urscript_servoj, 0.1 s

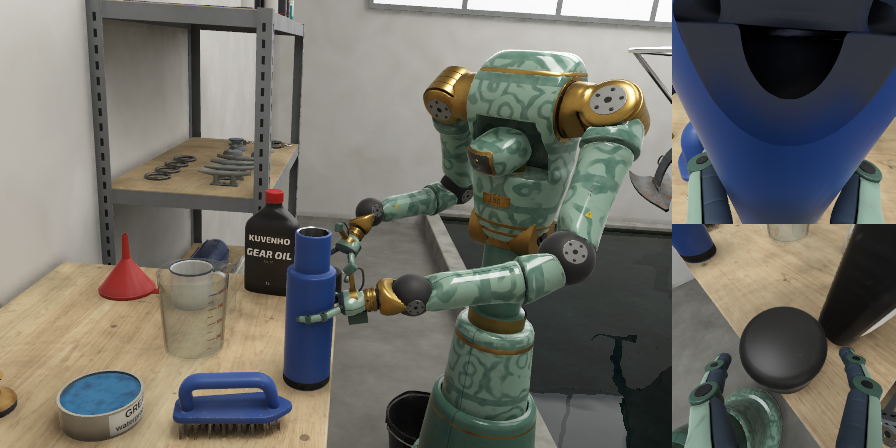R joints -36 9 21 119 -137 40 -123, 254 -269 56, 76 9 -64, 12 -99 1, 83, tips 0 -48 96, 0 49 96. L joints 35 12 -56 65 -131 0 -104, 510 -59 128, 74 -65 -17, -66 -75 0, 62, tips 0 37 97, 0 -36 97. Torso joints 573. Camera 1040 547 520, -67 -68 -30, -73 68 6
servoj([-0.6360, 0.1526, 0.3597, 2.0790, -2.3861, 0.6984, -2.1409]) # right
rq_move(0) # right
set_thumb([0.000, -0.048, 0.096]) # right
set_index([0.000, 0.049, 0.096]) # right
servoj([0.6140, 0.2064, -0.9739, 1.1372, -2.2813, -0.0066, -1.8229]) # left
rq_move(65) # left
set_thumb([0.000, 0.037, 0.097]) # left
set_index([0.000, -0.036, 0.097]) # left
set_torso([0.573])

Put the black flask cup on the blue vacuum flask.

servoj([-0.5936, 0.1534, 0.3394, 2.0252, -2.3983, 0.6833, -2.1482]) # right
rq_move(1) # right
set_thumb([0.000, -0.048, 0.097]) # right
set_index([0.000, 0.049, 0.097]) # right
rq_move(111) # left
set_thumb([0.000, 0.004, 0.093]) # left
set_index([0.000, 0.017, 0.072]) # left
